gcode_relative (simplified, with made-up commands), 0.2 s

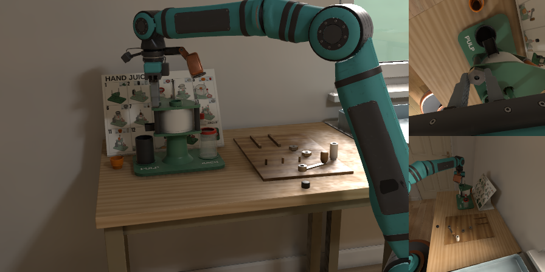R 639 504 225, 0 0 -100, 97 -26 0, 27. Camera -672 712 505, 92 -25 -29, -27 -96 -3

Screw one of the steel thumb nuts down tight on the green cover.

G91 G1 X0.0 Y0.0 Z0.0 A0.0 B0.0 C0.0 S41.9
